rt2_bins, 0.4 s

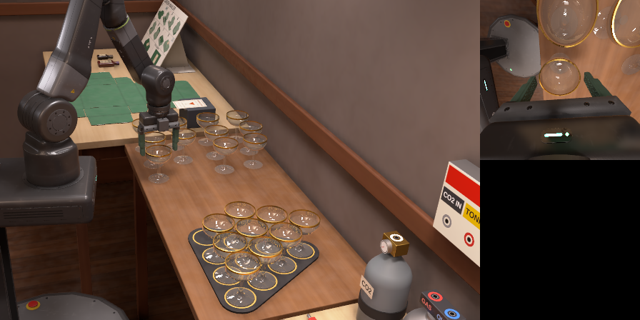R 360 145 108, 0 0 -100, 95 31 -1, 96. Base. Camera 288 -1489 908, 18 87 -45, 98 -17 6

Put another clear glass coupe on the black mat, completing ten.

0 128 128 120 129 127 128 77 128 128 128
